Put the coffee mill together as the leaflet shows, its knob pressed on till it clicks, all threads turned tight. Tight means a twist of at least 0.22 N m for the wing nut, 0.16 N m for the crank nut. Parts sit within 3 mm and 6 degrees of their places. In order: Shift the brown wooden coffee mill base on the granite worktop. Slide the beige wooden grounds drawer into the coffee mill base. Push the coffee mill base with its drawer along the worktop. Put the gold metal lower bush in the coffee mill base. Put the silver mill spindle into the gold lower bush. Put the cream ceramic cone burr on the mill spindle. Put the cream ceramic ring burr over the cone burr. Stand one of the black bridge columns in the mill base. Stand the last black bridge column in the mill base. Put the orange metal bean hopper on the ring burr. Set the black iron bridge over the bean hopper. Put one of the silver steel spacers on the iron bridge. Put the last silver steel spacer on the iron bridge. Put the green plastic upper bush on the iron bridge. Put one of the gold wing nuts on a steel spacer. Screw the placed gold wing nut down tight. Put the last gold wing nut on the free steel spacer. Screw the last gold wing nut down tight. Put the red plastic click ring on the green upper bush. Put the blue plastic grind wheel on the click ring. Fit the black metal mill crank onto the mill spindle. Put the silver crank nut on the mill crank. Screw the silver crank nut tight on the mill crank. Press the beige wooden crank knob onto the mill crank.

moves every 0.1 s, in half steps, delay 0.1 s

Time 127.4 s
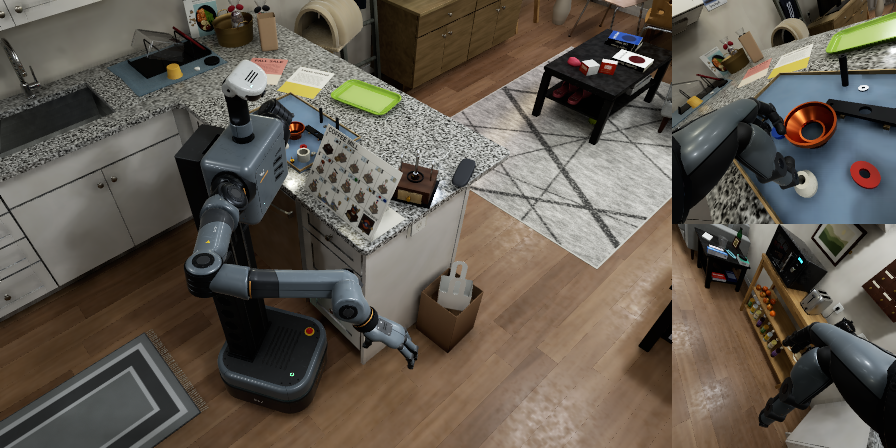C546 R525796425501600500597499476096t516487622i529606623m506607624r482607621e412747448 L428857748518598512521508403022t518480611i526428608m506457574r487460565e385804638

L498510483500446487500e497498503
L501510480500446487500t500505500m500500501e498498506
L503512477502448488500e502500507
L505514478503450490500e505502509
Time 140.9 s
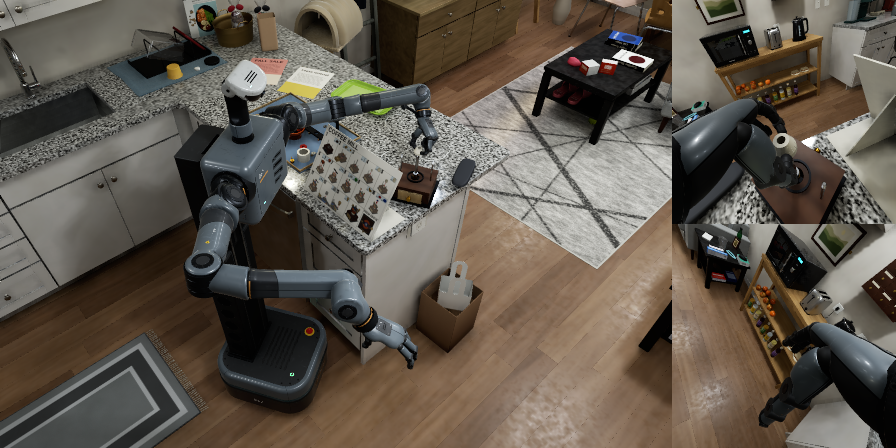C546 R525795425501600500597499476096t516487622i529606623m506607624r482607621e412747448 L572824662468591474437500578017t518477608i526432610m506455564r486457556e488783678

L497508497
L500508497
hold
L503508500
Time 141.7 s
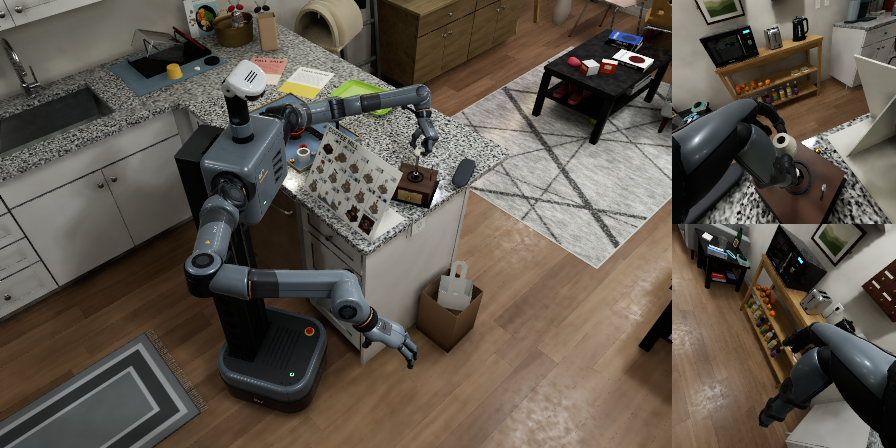C546 R525795425501600500597499476096t516487622i529606623m506607624r482607621e412747448 L572824661468591474437500578017t518477608i526432610m506455564r486457556e489783678

hold
hold
hold
L499510502500500500500
L499508502498500499500
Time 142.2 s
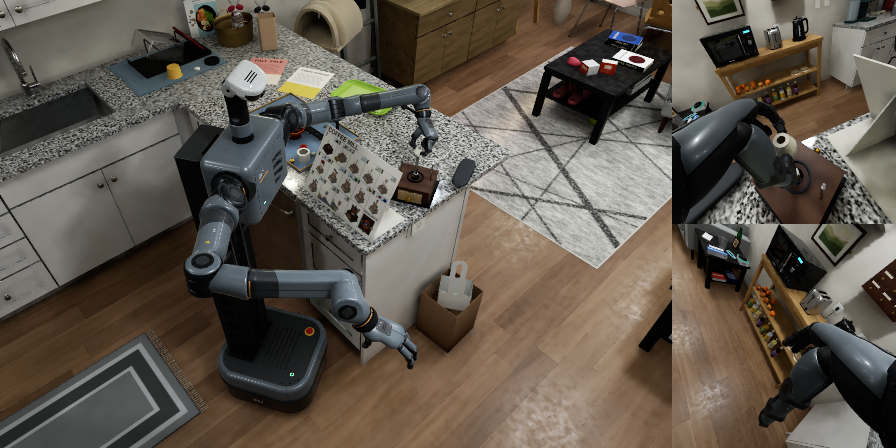C546 R525795425501600500597499476096t516487622i529606623m506607624r482607621e412747448 L572824661468591474437500578017t518477608i526432610m506455564r486457556e488783678

L499506502497500497500
hold
L499506502498500499500
L499504502500500497500
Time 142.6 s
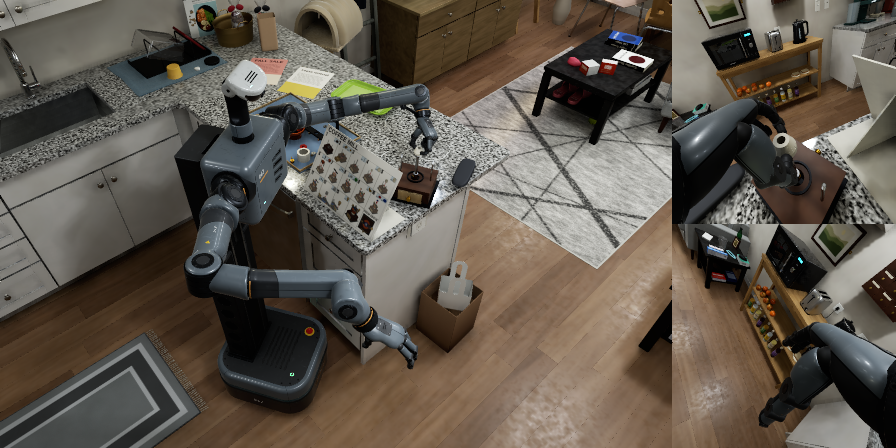C546 R525795425501600500597499476096t516487622i529606623m506607624r482607621e412747448 L572824661469591473437502578017t518477608i526432610m506455564r486457556e487783679

L500504503
hold
L500506503
L497506503
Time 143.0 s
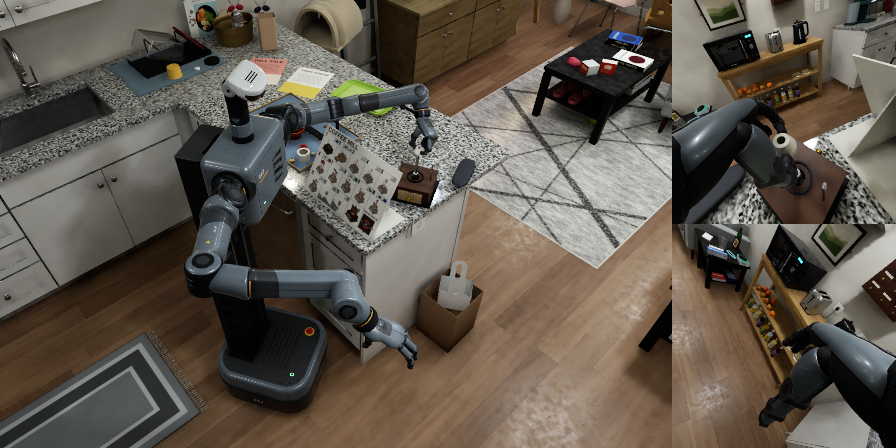C546 R525795425501600500597499476096t516487622i529606623m506607624r482607621e412747448 L572824662470592473437503578017t518477608i526432610m506455564r486457556e487784679

L496506502
L496506499
Le496496505
L500506497
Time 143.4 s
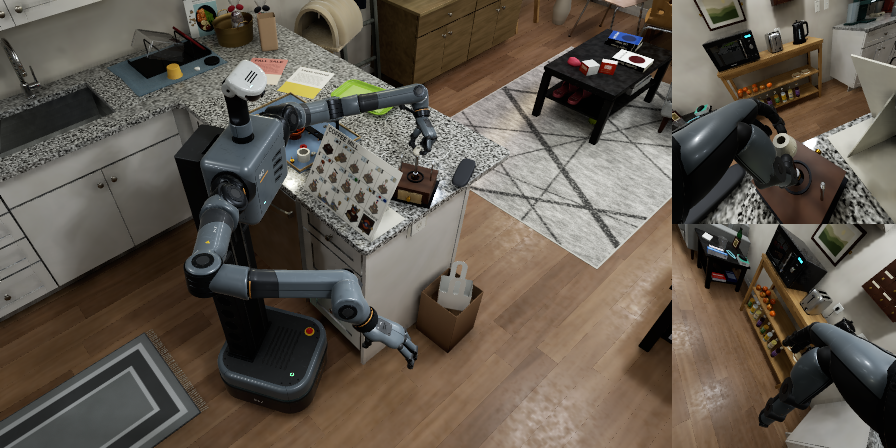C546 R525795425501600500597499476096t516487622i529606623m506607624r482607621e412747448 L571824661470592473437503578017t518477608i526432610m506455564r486457556e486784680

L501506498
L504506498
hold
L503506503
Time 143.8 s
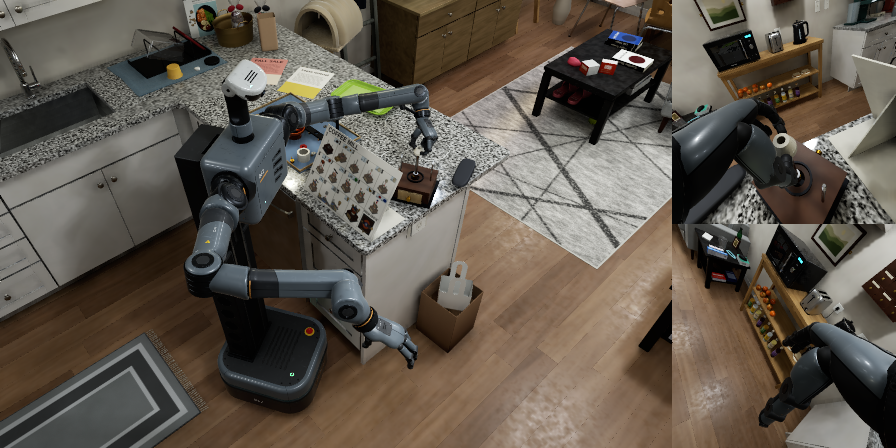C546 R525795425501600500597499476096t516487622i529606623m506607624r482607621e412747448 L572824661470592473437503578017t518477608i526432610m506455564r486457556e487783680

L501506506
L501506506
L498508506
L495508503
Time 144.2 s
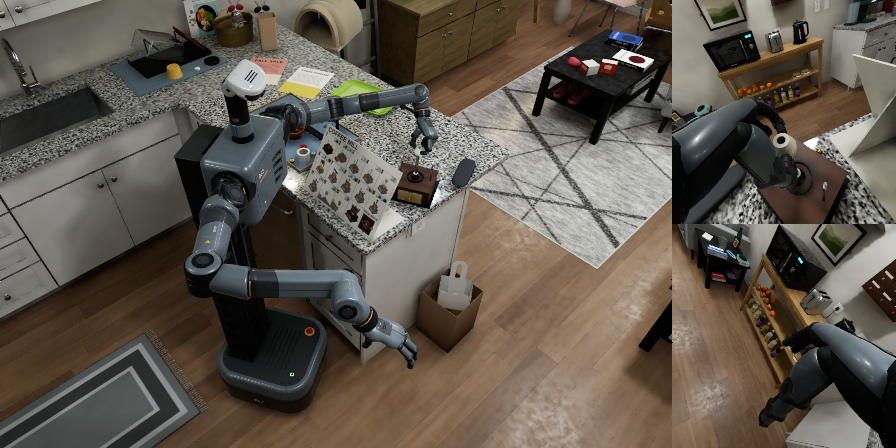C546 R525795425501600500597499476096t516487622i529606623m506607624r482607621e412747448 L572824662470592473437503578017t518477608i526432610m506455564r486457556e487783679

L494508501
L496508499
L497508497
L499508494
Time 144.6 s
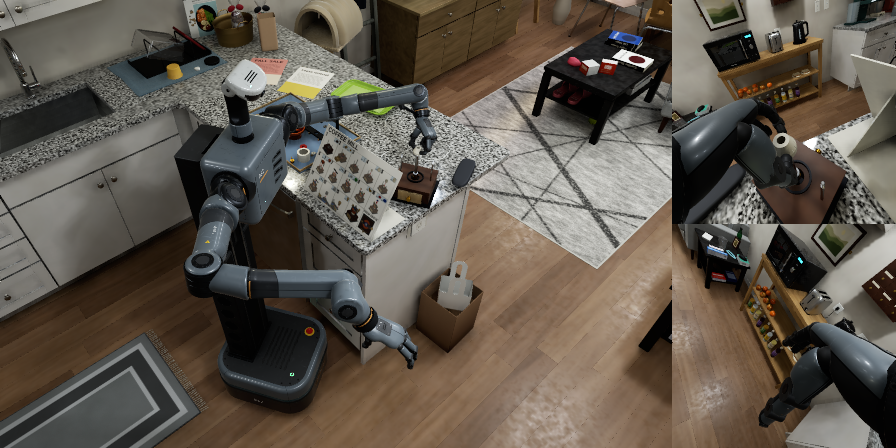C546 R525795425501600500597499476096t516487622i529606623m506607624r482607621e412747448 L571824662471592473437503578017t518477608i526432610m506455564r486457556e486783680

L504508495
L504508498
L504508501
L505508504
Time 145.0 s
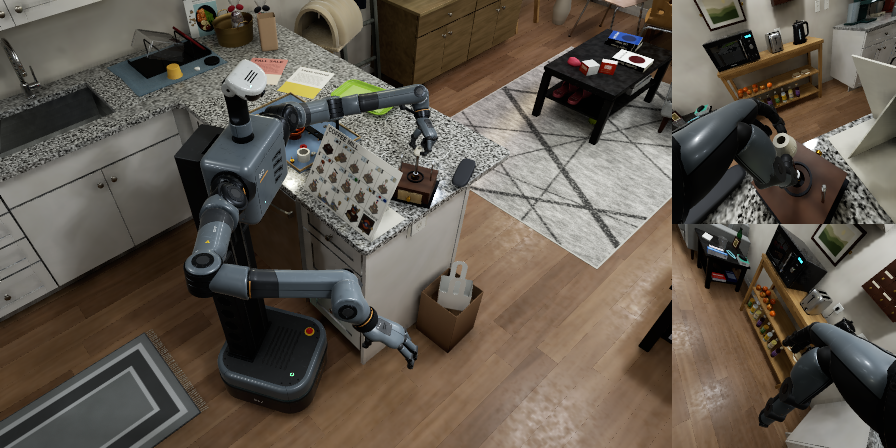C546 R525795425501600500597499476096t516487622i529606623m506607624r482607621e412747448 L572824661471592473437503578017t518477608i526432610m506455564r486457556e487783680

L499510504
Lt499493498
L497510503
hold
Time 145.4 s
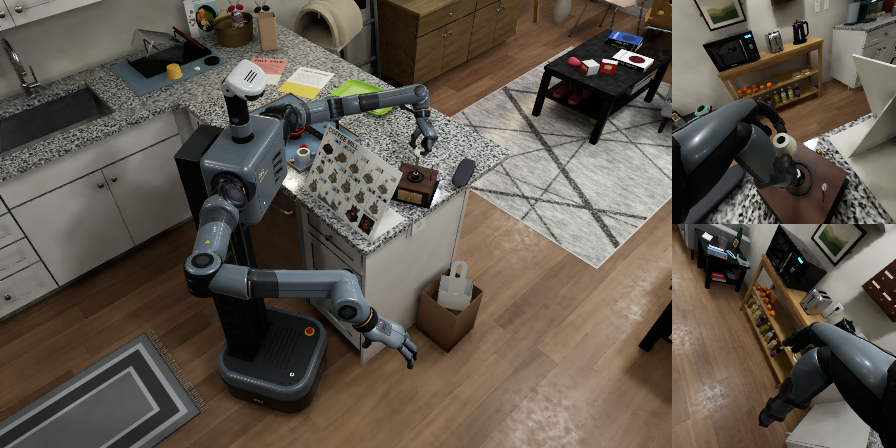C546 R525795425501600500597499476096t516487622i529606623m506607624r482607621e412747448 L572824661471592473437503578017t517477608i526432610m506455564r486457556e487783679

L499510502499500502500
hold
hold
L499506502
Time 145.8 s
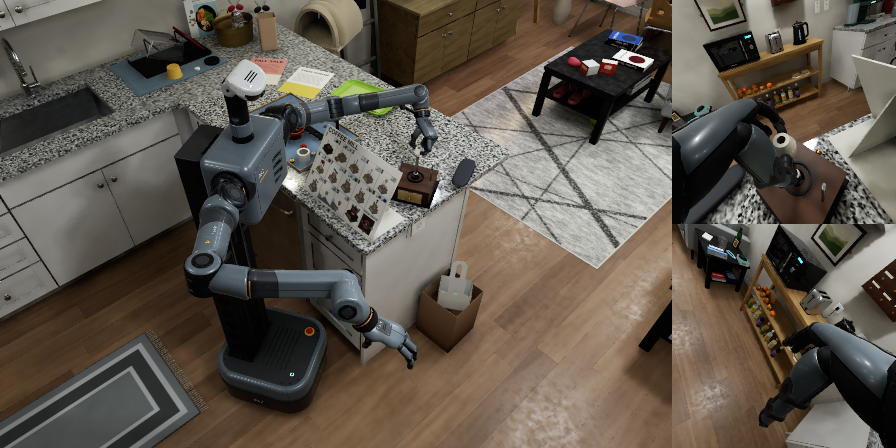C546 R525795425501600500597499476096t516487622i529606623m506607624r482607621e412747448 L572824661470591473437503578017t517477608i526432610m506455564r486457556e487783679

L499500502
L500496503
L500492503498500499500t501494498i499508497
Lt501496499i499506498
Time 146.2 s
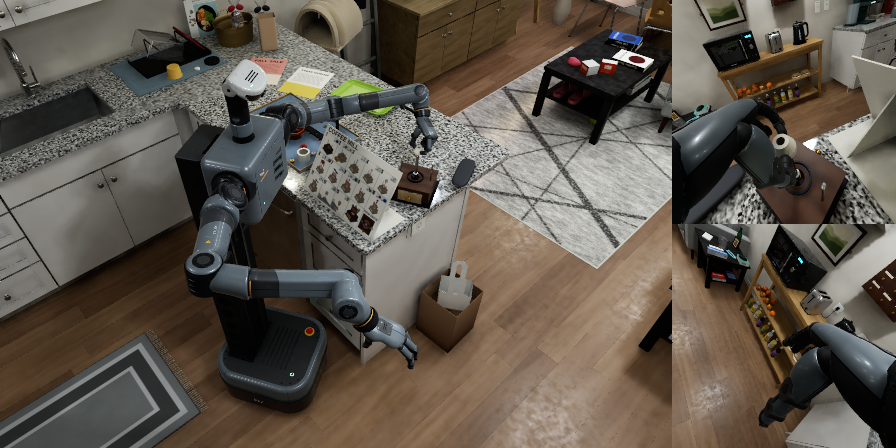C546 R525796425501600500597499476096t516487622i529606623m506607624r482607621e412747448 L572824662470591472437503578017t516477608i526432610m506455564r486457556e487783680

L498496499t502497499i500505498r500500501
Lm500500501
Lt501497498m500500502
Lr500501501
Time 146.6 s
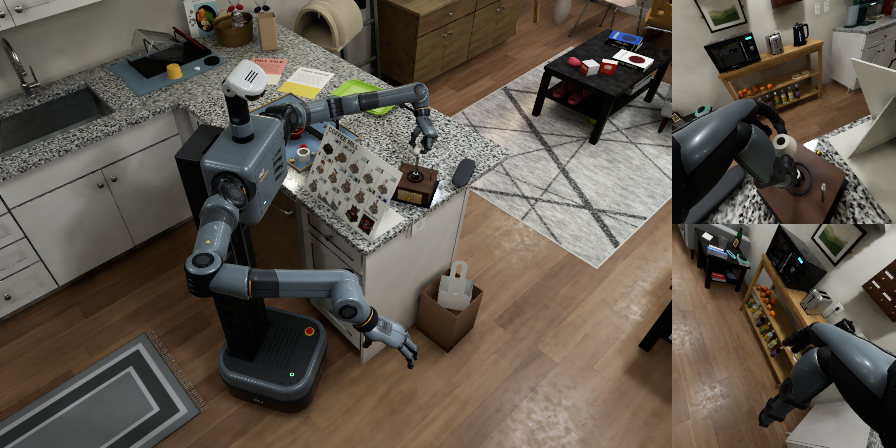C546 R525795425501600500597499476096t516487622i529606623m506607624r482607621e412747448 L572823662471591472437504578017t517477608i526432610m506455564r486457557e486783680

L500502500
L498504499503500500500
L498504499506500499500
L498504499504500498500
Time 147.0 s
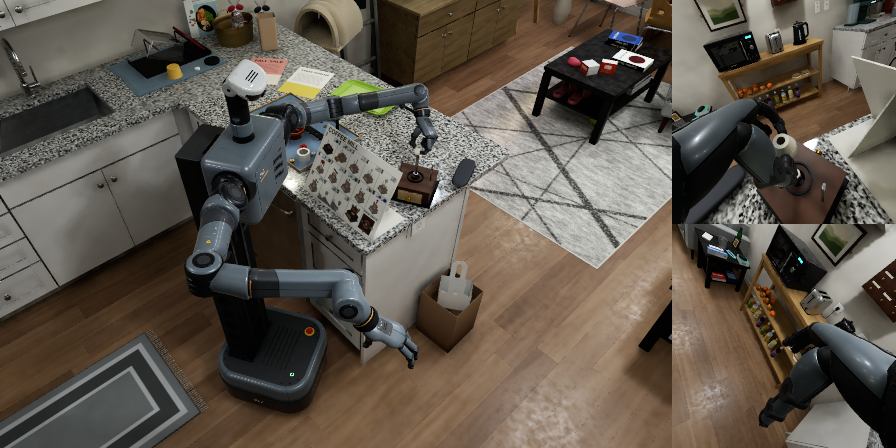C546 R525795425501600500597499476096t516487622i529606623m506607624r482607621e412747448 L572824661471592473437503578017t517477608i526432610m506455566r487458558e486783680

L500504497504500498500
L501504498504500498500
hold
L502502501
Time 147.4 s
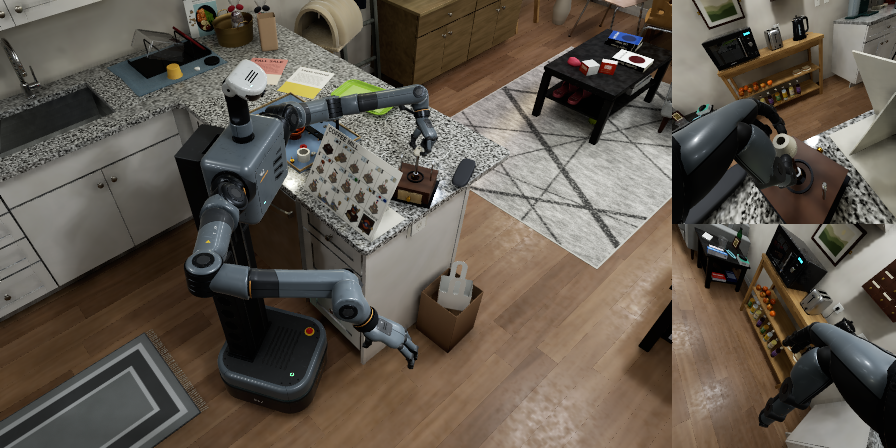C546 R525795425501600500597499476096t516487622i529606623m506607624r482607621e412747448 L572824661472593476437501578017t517477608i526432610m506455566r487458558e485783680

L500500503
L497500503
L494498501
L494500498
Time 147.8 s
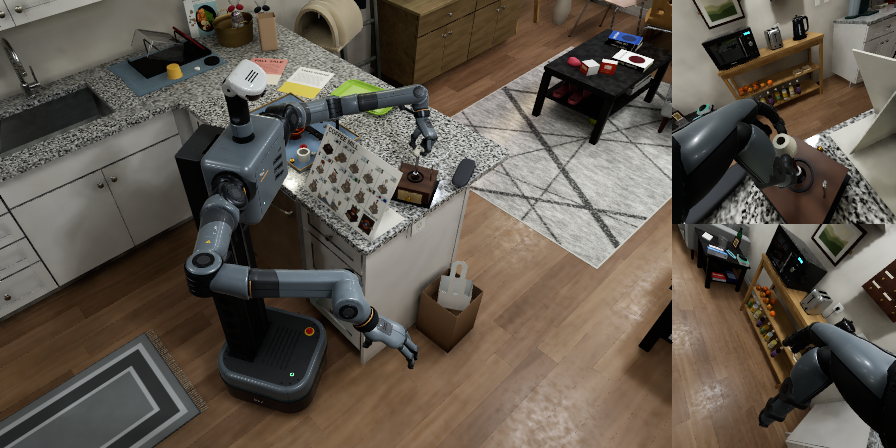C546 R525796425501600500597499476096t516487622i529606623m506607624r482607621e412747448 L572825662472593476437501578017t517477608i526432610m506455566r487458558e485783680

L498500496
L501500496
L502500494
L504500495
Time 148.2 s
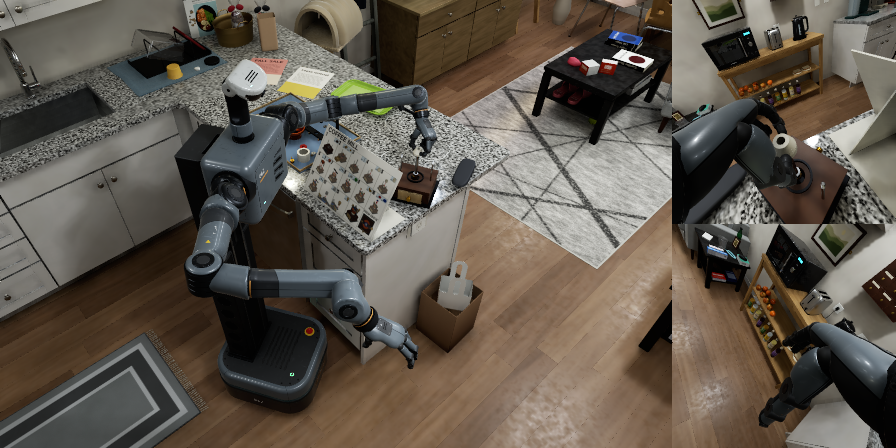C546 R525795425501600500597499476096t516487622i529606623m506607624r482607621e412747448 L571825661472593476437501578017t517477608i526432610m506455566r487458558e485783681

L504498501
L505500504
L502500504
L499500504
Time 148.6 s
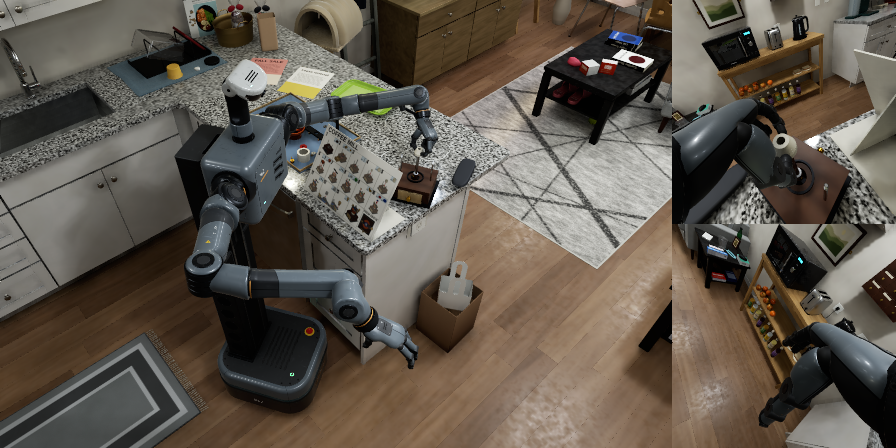C546 R525796425501600500597499476096t516487622i529606623m506607624r482607621e412747448 L572825661472593476437501578017t517477608i526432610m506455566r487458558e486783680

L498498506
L495498503
L493500499
L493500497
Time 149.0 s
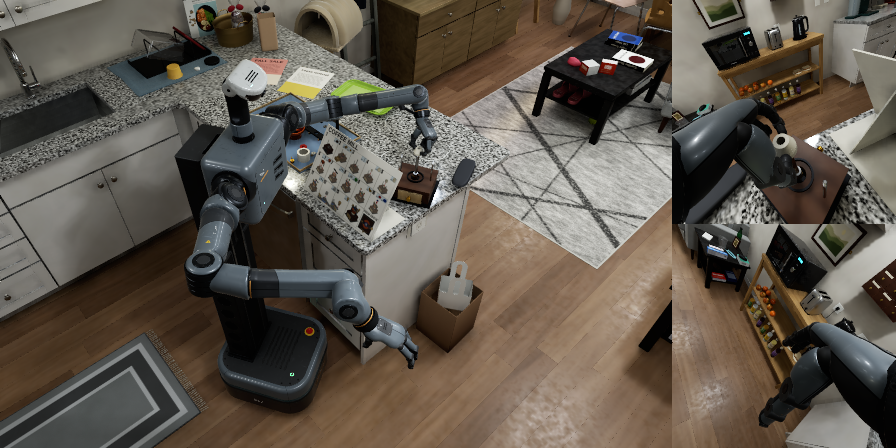C546 R525796425501600500597499476096t516487622i529606623m506607624r482607621e412747448 L572825662472593476437501578017t517477608i526432610m506455566r487458558e485783680

L495500496
L499500494
L503500493
L507500495
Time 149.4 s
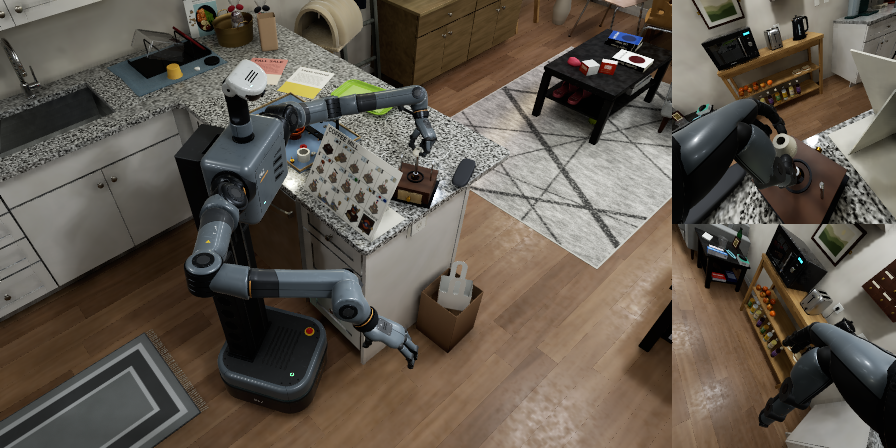C546 R525795425501600500597499476096t516487622i529606623m506607624r482607621e412747448 L571825661472593476437501578017t517477608i526432610m506455566r487458558e484784681

L507500501
L505500504
L499500504
L495500503
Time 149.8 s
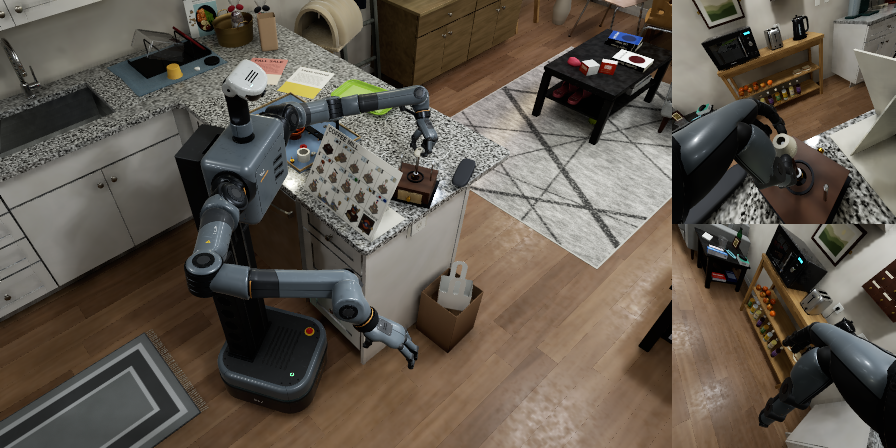C546 R525796425501600500597499476096t516487622i529606623m506607624r482607621e412747448 L572825661472593476437501578017t517477608i526432610m506455566r487458558e486783680

L496500502
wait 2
L500500500
hold
L499502502
L499504502
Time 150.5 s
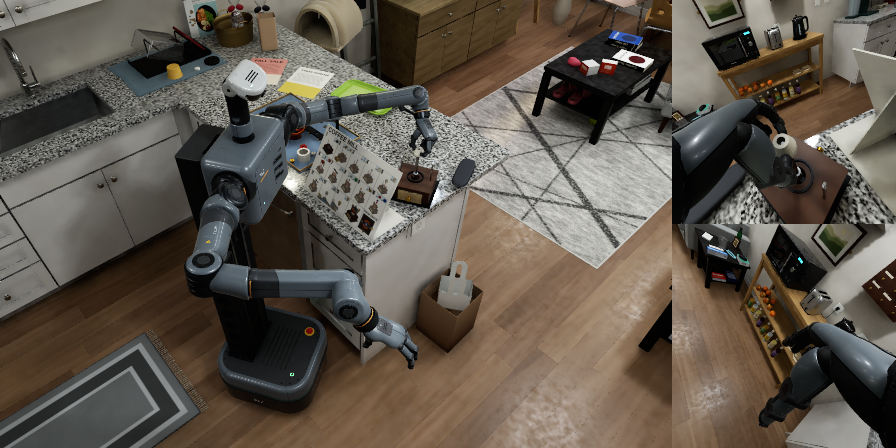C546 R525796425501600500597499476096t516487622i529606623m506607624r482607621e412747448 L572825661472593476437501578017t517477608i526432610m506455566r487458558e485783680

L499506502
L500508500
L500508500
L500506500
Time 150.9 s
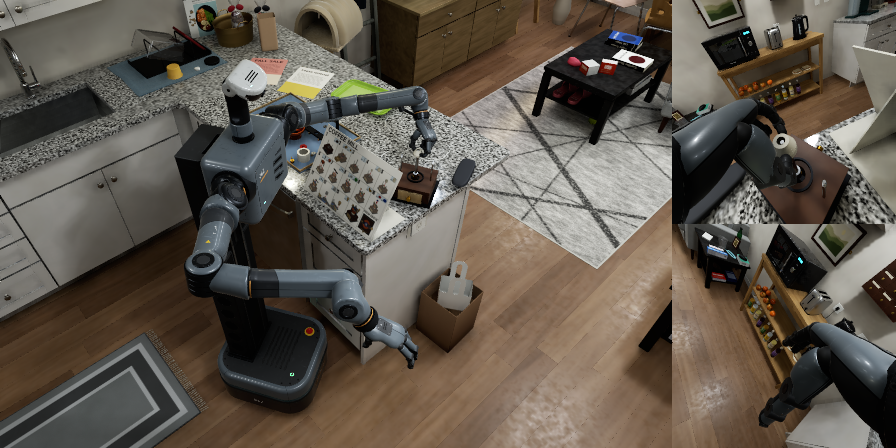C546 R525795425501600500597499476096t516487622i529606623m506607624r482607621e412747448 L572827661472593476437501578017t517477608i526432610m506455566r487458558e485784680

L500506500
L500508500
L500506500
hold
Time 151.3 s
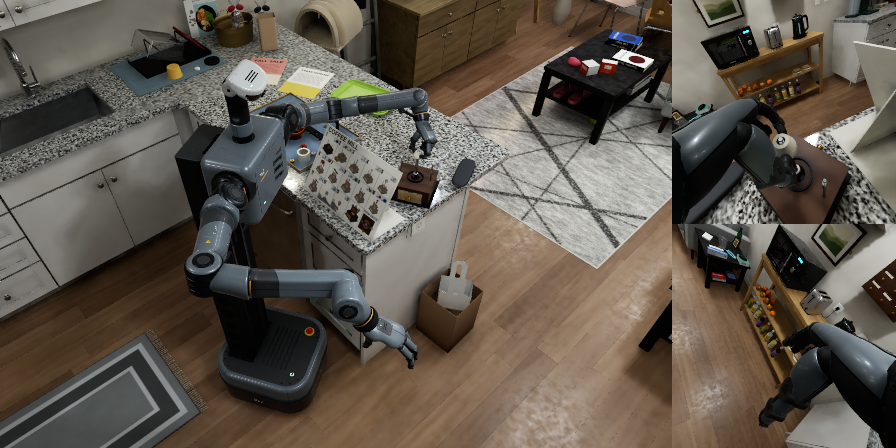C546 R525795425501600500597499476096t516487622i529606623m506607624r482607621e412747448 L572828661472593476437501578017t517477608i526432610m506455566r487458558e485785680

hold
hold
L497502500
L499508502498500499500
L500526500
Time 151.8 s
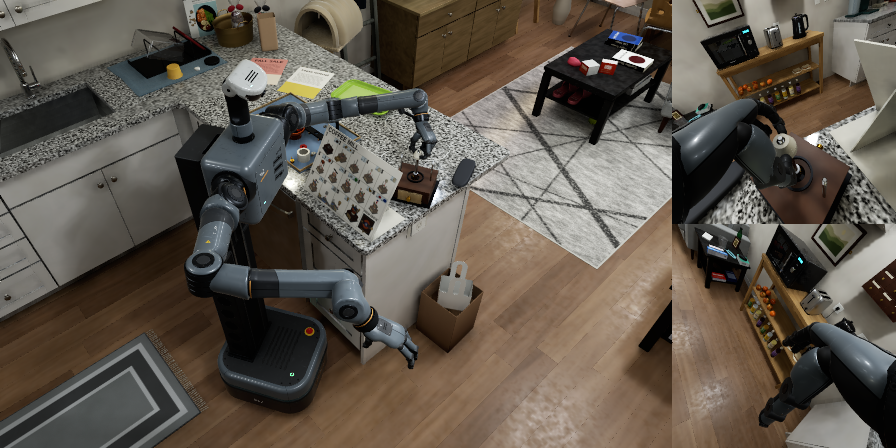C546 R525796425501600500597499476096t516487622i529606623m506607624r482607621e412747448 L572829661472593476437501578017t517477608i526432610m506455566r487458558e485785680

L500546500
L500560500
L501564498
L498560499
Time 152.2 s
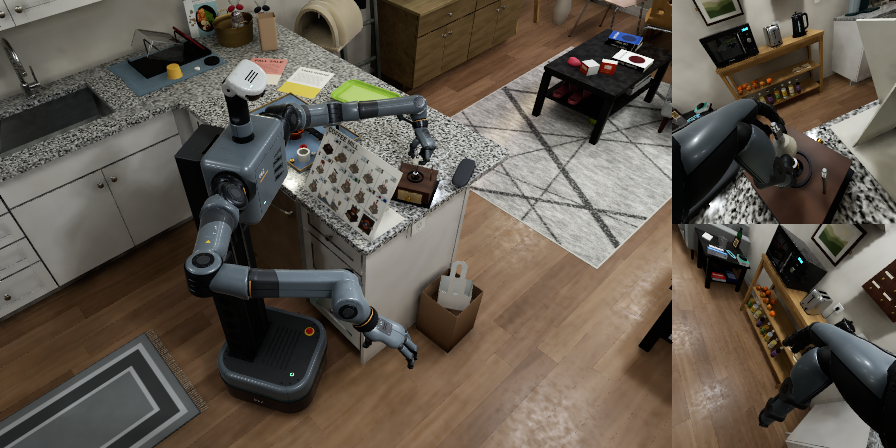C546 R525795425501600500597499476096t516487622i529606623m506607624r482607621e412747448 L572838662472593475437502578017t517477608i526432610m506455566r487458558e486788677

L498550499t501497499i499506498
L500532500
L500518500t501498499i500504498
L500508500t500499499i500501499
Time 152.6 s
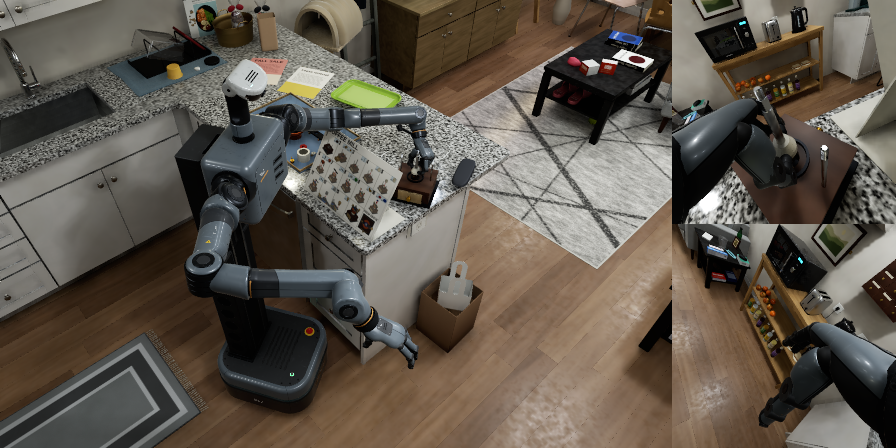C546 R525796425501600500597499476096t516487622i529606623m506607624r482607621e412747448 L572849661472593475437502578017t517477608i526432610m506455566r487458558e488791674

Lt500501500i500499500
Li500499500
Lt499503500i500498500
Lt499503500i500497500
Lt500507501i501493500m500500501r500500501
